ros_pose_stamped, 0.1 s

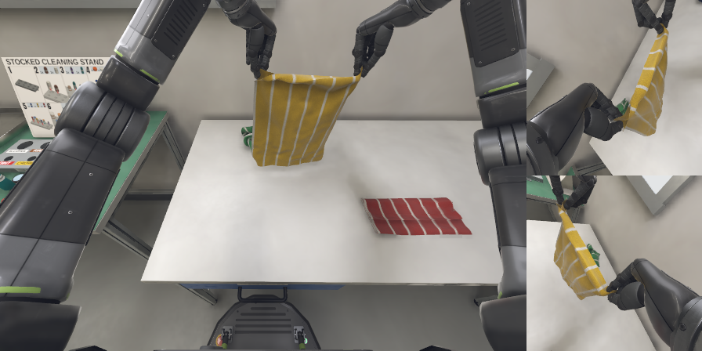R 595 -241 1185, 0 1 -100, 82 57 0, 0, tips 12 38 124, 21 50 126, 4 46 110, -12 50 118, -26 53 107. L 597 2 1184, -1 0 -100, -82 58 1, 0, tips 15 -30 124, 21 -45 124, 4 -46 125, -12 -47 121, -28 -49 109. Base. Head 0 47. Camera 96 -1 1373, 65 0 -76, 0 -100 0
right_pose: {position: {x: 0.5949, y: -0.2413, z: 1.1849}, orientation: {x: -0.462, y: -0.887, z: -0.003, w: 0.002}}
right_gripper: {position: 0.0000}
right_thumb: {thumb_x: 0.0119, thumb_y: 0.0383, thumb_z: 0.1245}
right_index: {index_x: 0.0211, index_y: 0.0501, index_z: 0.1256}
right_middle: {middle_x: 0.0044, middle_y: 0.0458, middle_z: 0.1101}
right_ring: {ring_x: -0.0120, ring_y: 0.0498, ring_z: 0.1182}
right_little: {little_x: -0.0258, little_y: 0.0530, little_z: 0.1068}
left_pose: {position: {x: 0.5968, y: 0.0023, z: 1.1836}, orientation: {x: 0.460, y: -0.888, z: -0.004, w: 0.002}}
left_gripper: {position: 0.0003}
left_thumb: {thumb_x: 0.0146, thumb_y: -0.0300, thumb_z: 0.1238}
left_index: {index_x: 0.0211, index_y: -0.0449, index_z: 0.1238}
left_middle: {middle_x: 0.0039, middle_y: -0.0456, middle_z: 0.1251}
left_ring: {ring_x: -0.0123, ring_y: -0.0470, ring_z: 0.1212}
left_little: {little_x: -0.0279, little_y: -0.0493, little_z: 0.1093}
base: {forward: 0.0000, left: 0.0000, turn_left: 0.000}
head: {pan: 0.000, tilt: 0.821}

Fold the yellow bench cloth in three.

right_pose: {position: {x: 0.6210, y: -0.2682, z: 1.1968}, orientation: {x: -0.463, y: -0.886, z: -0.002, w: -0.001}}
right_thumb: {thumb_x: 0.0163, thumb_y: 0.0483, thumb_z: 0.1216}
right_index: {index_x: 0.0209, index_y: 0.0422, index_z: 0.1232}
right_middle: {middle_x: 0.0052, middle_y: 0.0435, middle_z: 0.1086}
right_ring: {ring_x: -0.0120, ring_y: 0.0501, ring_z: 0.1183}
right_little: {little_x: -0.0257, little_y: 0.0529, little_z: 0.1068}
left_pose: {position: {x: 0.6241, y: -0.0235, z: 1.1959}, orientation: {x: 0.461, y: -0.888, z: 0.000, w: -0.001}}
left_gripper: {position: 0.0000}
left_thumb: {thumb_x: 0.0155, thumb_y: -0.0380, thumb_z: 0.1218}
left_index: {index_x: 0.0208, index_y: -0.0428, index_z: 0.1232}
left_middle: {middle_x: 0.0041, middle_y: -0.0441, middle_z: 0.1243}
left_little: {little_x: -0.0277, little_y: -0.0496, little_z: 0.1093}
base: {forward: 0.0000, left: 0.0001, turn_left: 0.000}
